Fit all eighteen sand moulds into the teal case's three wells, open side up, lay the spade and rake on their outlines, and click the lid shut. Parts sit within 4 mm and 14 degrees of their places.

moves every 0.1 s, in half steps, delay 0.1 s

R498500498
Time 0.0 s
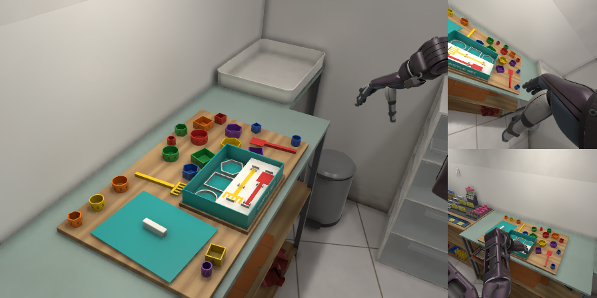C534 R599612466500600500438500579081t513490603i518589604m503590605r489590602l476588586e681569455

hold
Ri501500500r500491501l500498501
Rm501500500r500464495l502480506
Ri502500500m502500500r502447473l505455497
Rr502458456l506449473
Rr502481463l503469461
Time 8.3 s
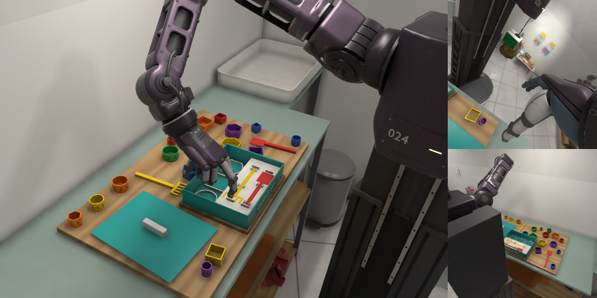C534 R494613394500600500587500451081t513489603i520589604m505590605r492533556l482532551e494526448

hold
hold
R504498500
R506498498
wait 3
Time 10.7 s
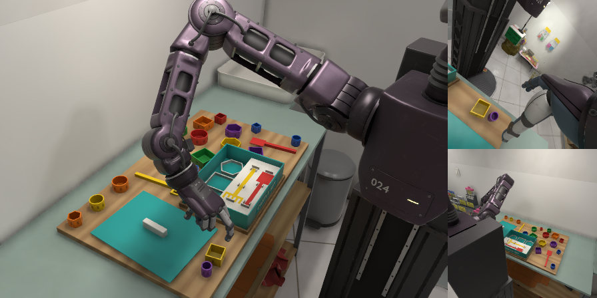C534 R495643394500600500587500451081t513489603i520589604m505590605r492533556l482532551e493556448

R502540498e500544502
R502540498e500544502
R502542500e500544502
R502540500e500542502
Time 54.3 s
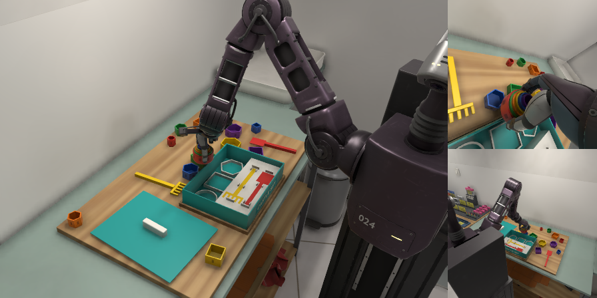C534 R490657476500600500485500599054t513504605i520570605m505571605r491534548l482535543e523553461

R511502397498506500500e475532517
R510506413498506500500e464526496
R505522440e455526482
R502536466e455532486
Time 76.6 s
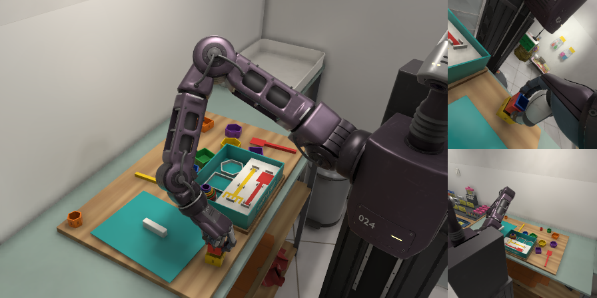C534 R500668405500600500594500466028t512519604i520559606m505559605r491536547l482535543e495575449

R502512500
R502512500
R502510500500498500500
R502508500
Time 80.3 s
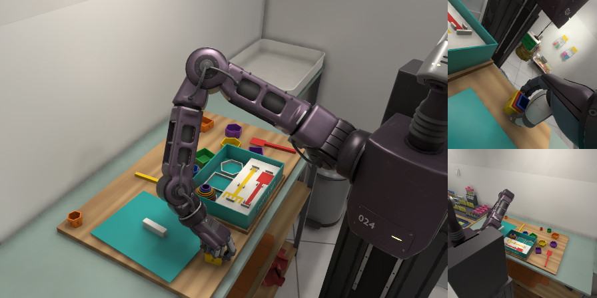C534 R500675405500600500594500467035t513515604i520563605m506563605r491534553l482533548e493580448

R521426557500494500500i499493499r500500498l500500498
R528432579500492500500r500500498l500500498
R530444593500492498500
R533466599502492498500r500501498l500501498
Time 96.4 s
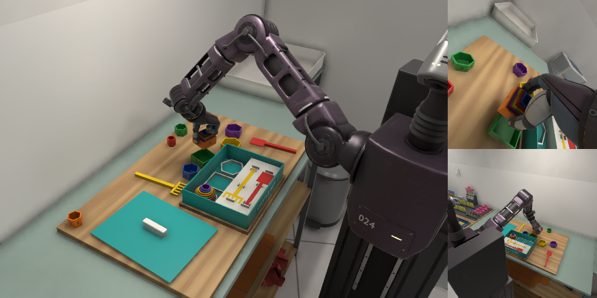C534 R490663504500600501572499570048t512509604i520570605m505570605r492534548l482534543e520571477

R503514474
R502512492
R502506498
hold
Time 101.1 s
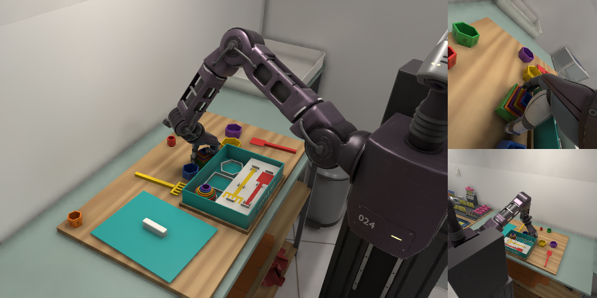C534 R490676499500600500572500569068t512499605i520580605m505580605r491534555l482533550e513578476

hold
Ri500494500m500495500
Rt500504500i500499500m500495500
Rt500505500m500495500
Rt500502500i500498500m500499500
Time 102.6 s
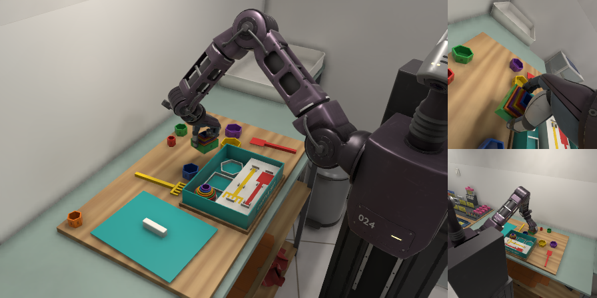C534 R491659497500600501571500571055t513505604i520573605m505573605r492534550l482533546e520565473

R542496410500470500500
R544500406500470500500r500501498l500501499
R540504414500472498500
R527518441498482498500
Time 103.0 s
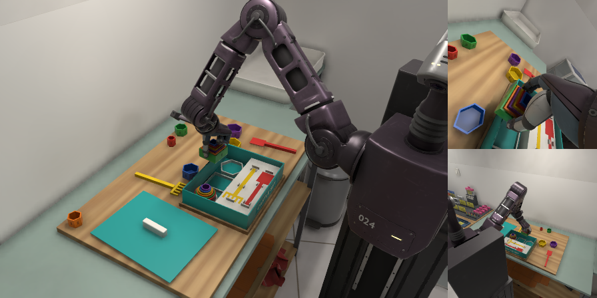C534 R498657481500600501556499583056t513505605i520573605m505573605r492534549l482533544e522558468

R515534469498490500500
R505536488
R502526496
R502512498
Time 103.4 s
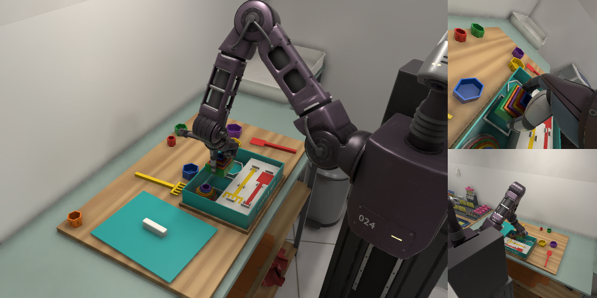C534 R502663473500600500548500588056t513505605i520573605m505573605r492534548l482534544e518560467

hold
R502500498
hold
hold
hold
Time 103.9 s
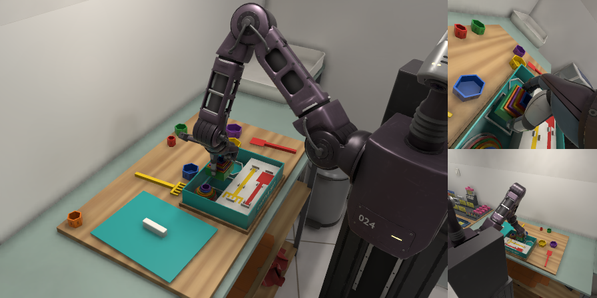C534 R502665472500600500548500588056t513505605i520573605m505573605r492534548l482534544e517562467

hold
R500500498
R500506498
R500510498
R502510498
R502510498
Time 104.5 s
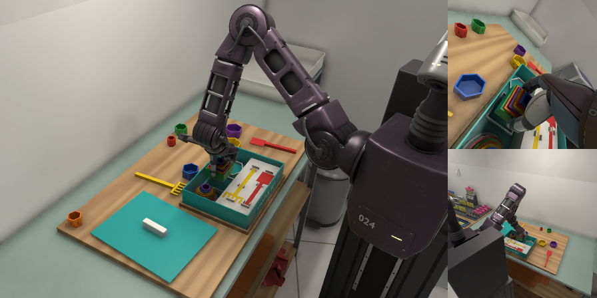C534 R502666472500600500548500588056t513505605i520573605m505573605r492534548l482534544e516563467

R502510498
R500510498
R500510498
R500512498
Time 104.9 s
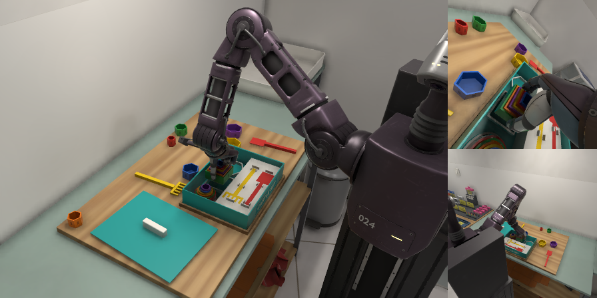C534 R502668472500600500548500588056t513505605i520573605m505573605r492534548l482534544e515565468

R500512498
R500510498
R502510498
R502510498
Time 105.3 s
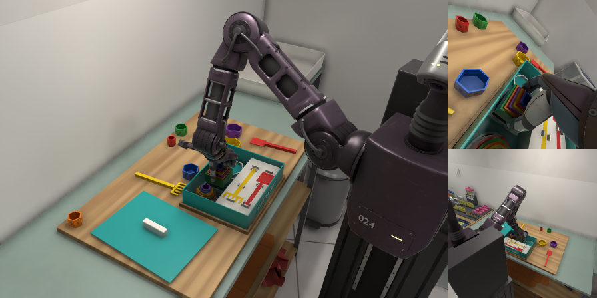C534 R502671472500600500548500588056t513505605i520573605m505573605r492534548l482534544e513567468

R500510498
R500510498
R502510498
R502510498500498500500
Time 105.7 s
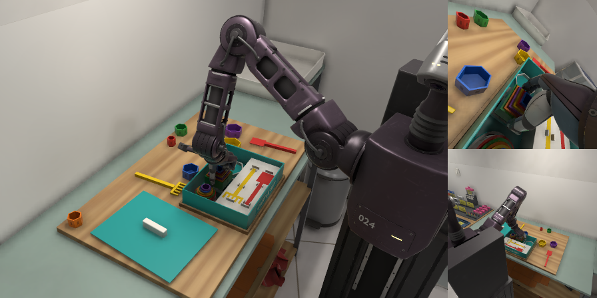C534 R502673472500600500548500588056t513505605i520573605m505573605r492534548l482534544e512569469

R500512498
hold
R500498498
hold
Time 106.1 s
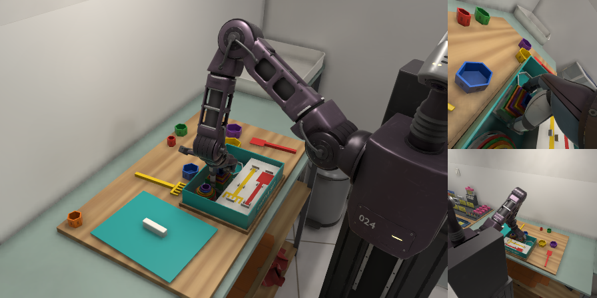C534 R502675472500600500547500588055t513505605i520573605m505573605r492534548l482534544e511571469

hold
R500500498
hold
hold
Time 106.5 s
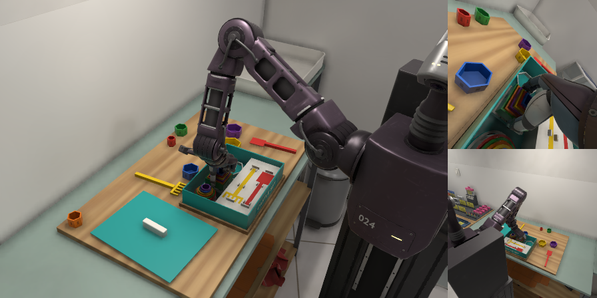C534 R502675472500600500547500588055t513505605i520573605m505573605r492534548l482534544e511571469

Rt502512500m500495500r500501500l500501499
Rt501505500i500497500m500498500
Rt500499500i500501500m500501500r500499500l500500501
Rt500497500i500503500m500502500r500499500l500499501
Rt500497500i500503500m500503500
hold
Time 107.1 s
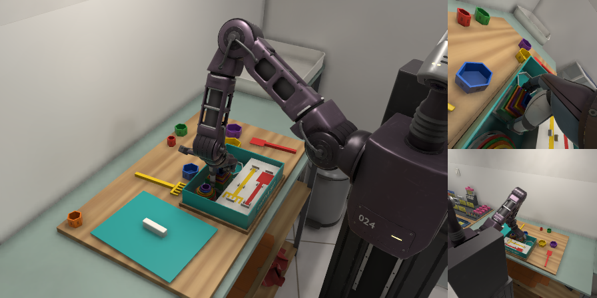C534 R502675472500600500547500588059t513503605i520575605m505575605r492534548l482534544e511571469

Ri500502500m500502500r500500501l501500501
R500480500l501499502
R500454500r500501504l501499504
R502432498r500500504
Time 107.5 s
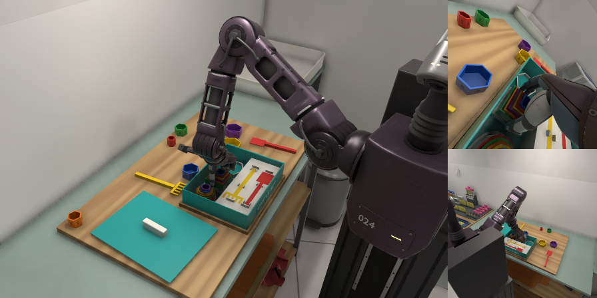C534 R502672473500600500547500588064t513501605i520577605m505577605r492534549l482533545e512569469

R504424498
R502436498l500500502
R502458498500500498500r500500502
R500478498
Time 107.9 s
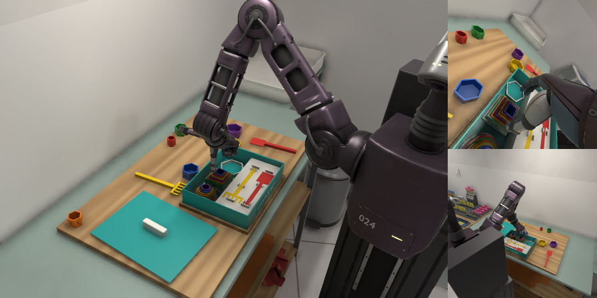C534 R502659472500600500547500588064t513501605i520578605m505577605r492534553l482533549e521558466

Rl500500501
Rr500500502
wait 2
R485504519500494500500t500508500i500491500m500492500
R466508540500488502500t500512500i500488500m500488500
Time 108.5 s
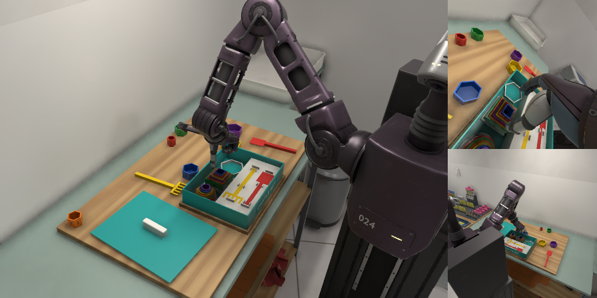C534 R502657472500600500547500588064t513501605i520578605m505577605r492534556l482533550e522556465

R449512562500482502500t500508500i500494500m500493500
R438514577502478500500t500505500i499498500r500500499
R432514583502474500500t500503500i500497500m500498500r499500500
R432514583500474502500t500502500i500498500
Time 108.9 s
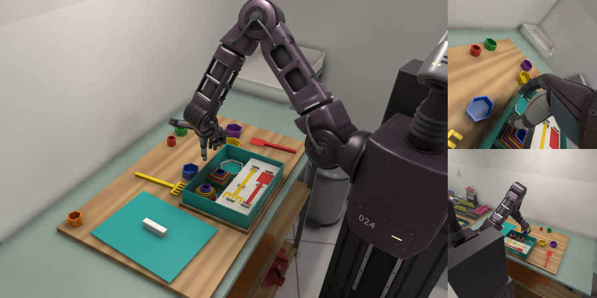C534 R492659485500600500537500593045t513511605i520568605m505568605r492534555l482533550e521560469

R430514585500474502500t500507499i500495499m500495499r500500499l500501499
R430514585502474502500t500502500i500499500m500499500r501500500l500501500
R430514587502474502500t500499500
R432514583502474502500t500498500r500500501l500500501
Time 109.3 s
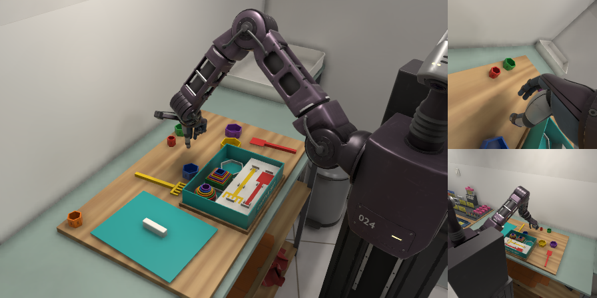C534 R478663503500600499519501598036t513516604i520564605m505564605r492534555l482533549e518568473

R439512575502476500500
R449510560502480500500
R466508540502488502500
R481504521502492502500
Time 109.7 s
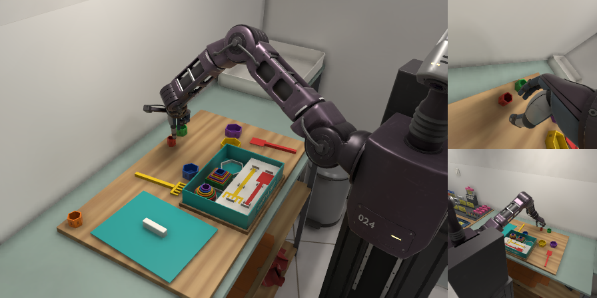C534 R465666519501600500502500600039t513514604i520565605m505565605r492534556l482533550e515578477

R492500508
R498498502
hold
R500500498
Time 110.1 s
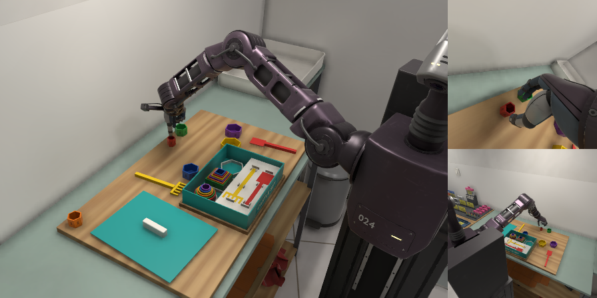C534 R463666522500600500499500600039t513514604i520565605m505565605r492534556l482533550e514580478

hold
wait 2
R500522498498498500500
R500544498
R500550498
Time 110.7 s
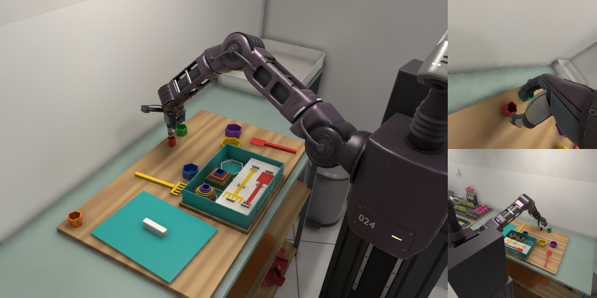C534 R463669522500600500498500600039t513514604i520565605m505565605r492534556l482533550e513582478

R500540498
R502522498
hold
hold
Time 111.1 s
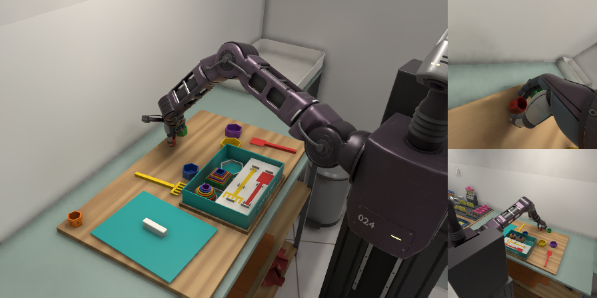C534 R462677522500600499498501600039t513514604i520565605m505565605r492534556l482533550e511587478

hold
Rt500505500i500495500m500495500
hold
Ri500495500m500495500
Rt500504500i500495500m500495500
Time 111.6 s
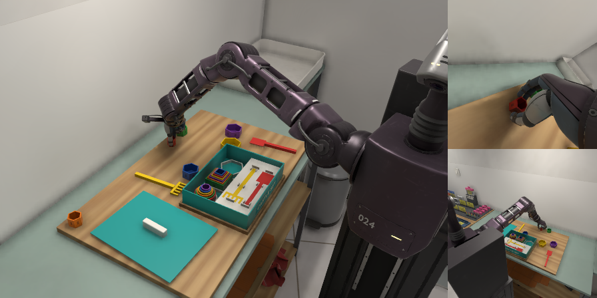C534 R462676522500600500498500600030t513518604i520561605m505561605r492534556l482533550e511587478

Ri500495500m500495500
Rt500503500i500495500m500495500
Rt500504500i500495500m500495500
Rt500499500i500499500m500499500
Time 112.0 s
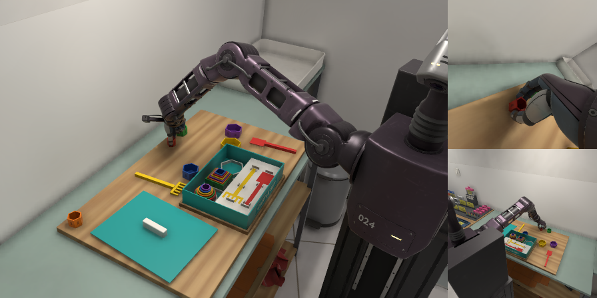C534 R462676522500600500498500600022t513520605i520555606m505555606r492534556l482533550e511587478

Rt500505499i499498499m500498499r500500499l501500499
Rt501510498i499497499m500497498r500500497l501500498
Rt501513497i499495499m500495498
Rl500500498
R500488494500498500500t501512497i499493498m499494498r500500498l500500498
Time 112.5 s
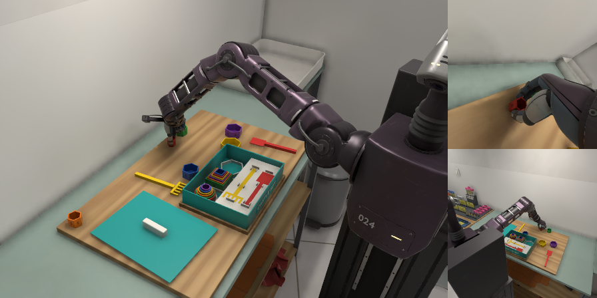C534 R462676522500600500498500600021t513521604i520555605m506555605r492534553l482533549e511587478

R498466490502496500500r500500498
R491448478502490500500r500500498l500500498
R484440465500482500500
R476452451500474500500r500500498l500501498
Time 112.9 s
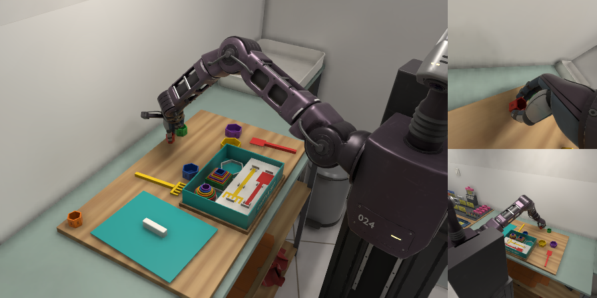C534 R461671520500600500494500600020t513522604i520555605m505555605r492534551l482533546e512583478

R469474439500470500500
R465492432500466500500t500512497r500500498l500501498e500496498
R463498430500464500500
R461500428500462500500
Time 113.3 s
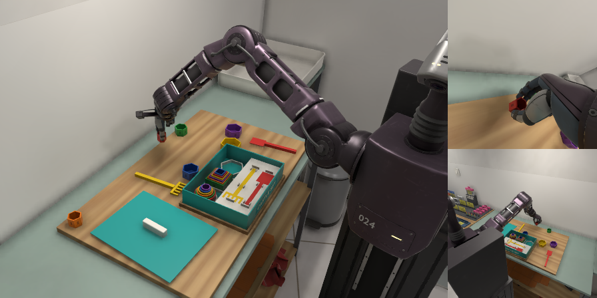C534 R455664509500600501474499597020t513522604i520555605m505555605r492534549l482534544e514577476

R463500428500460500500r500501499l500501499
R463498428498460500500
R463498428498462500500
R463500428500462500500
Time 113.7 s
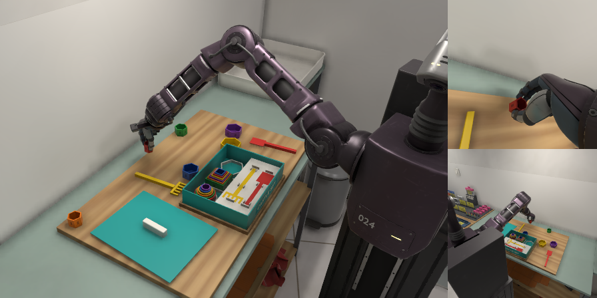C534 R447664494500600500448500585020t512522604i520555605m505555605r492534548l482535543e512577475

R463500430500462500500r499501499
R463500430500462502500
R461498428498462502500
R463500428498462500500
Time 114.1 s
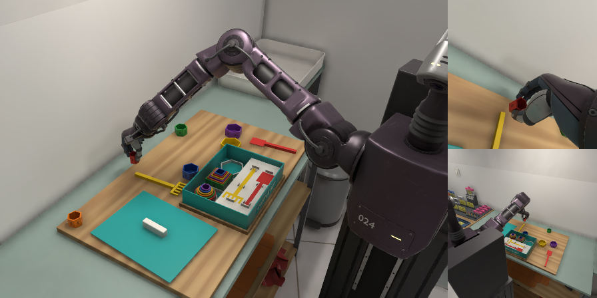C534 R438664480500600501427500568020t512522604i520555605m505555605r491535547l482536543e510580474

R463498428500462500500
R463500430500464500500
R463500430500462502500
R463500428498462502500
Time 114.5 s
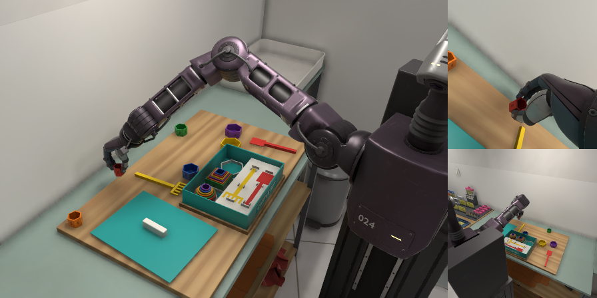C534 R430664465500600500411500546020t512522604i520555605m505555605r491535547l482536543e506585473

R463498428500462500500
R461498428500462500500
R461500428500460500500
R463500428498462502500
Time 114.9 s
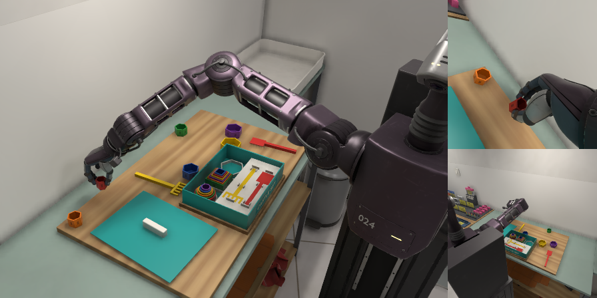C534 R421664450500600501402500520020t512522604i520555605m505555605r491535547l482536543e502595472

R463500430500462502500e479636477
R467500437500466502500e478632459
R471500441500470500500e477586447
R482504457500478500500e482548455
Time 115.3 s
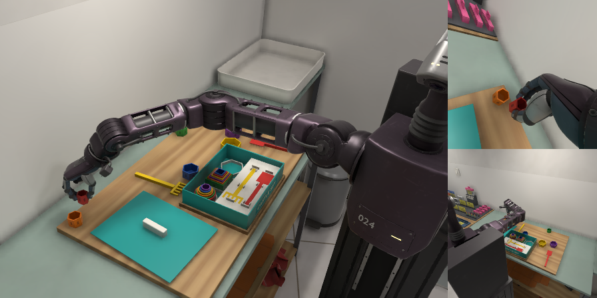C534 R413664437500600500400500493020t512522604i520555605m505555605r491535547l482536543e498619468

R489502471500486502500
R495504486500492502500
hold
hold
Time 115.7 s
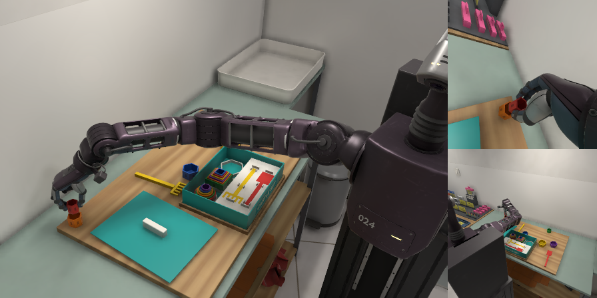C534 R410665430500600500402500482020t512522604i520555605m505555605r491535547l482536543e495626461

hold
hold
hold
R502500500
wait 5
R504498500
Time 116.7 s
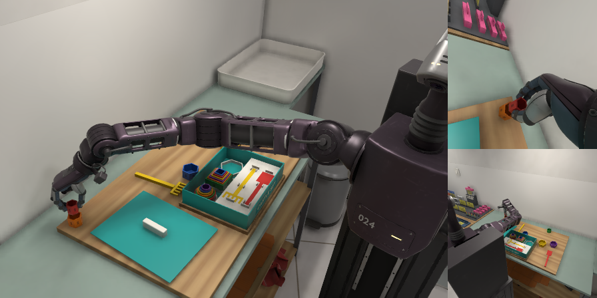C534 R410666430500600500402500481020t512522604i520555605m505555605r491535547l482536543e495626461

hold
hold
hold
R502500498
R502506500
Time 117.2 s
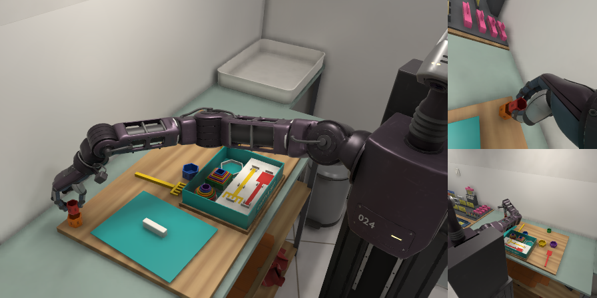C534 R410666430500600500402500481020t512522604i520555605m505555605r491535547l482536543e495626461

R502510500
R502510500
R502510498
R502510498
